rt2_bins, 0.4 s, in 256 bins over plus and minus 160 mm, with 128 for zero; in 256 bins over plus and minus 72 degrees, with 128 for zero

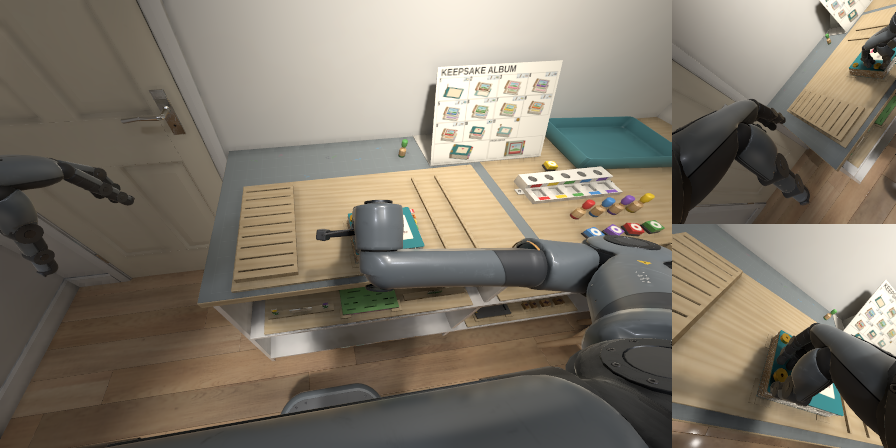R 454 -112 77, -1 0 -100, 98 -21 -1, 29, tips 16 24 124, 26 69 125, 6 70 124, -13 40 66. L 373 295 307, 0 0 -100, -94 34 0, 96, tips 17 13 122, 29 -106 123, 6 -107 125, -18 -107 121. Base. Head -8 52. Camera 125 -10 574, 61 -9 -79, -14 -99 0

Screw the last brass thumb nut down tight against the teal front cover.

0 127 128 128 128 128 203 179 128 128 128 128 128 128 128 128 128 128 128 128 128 128 128 128 128 128 0 128 128 128 128 128 128 128 128 128 128 128 128 128 128 128 128 128
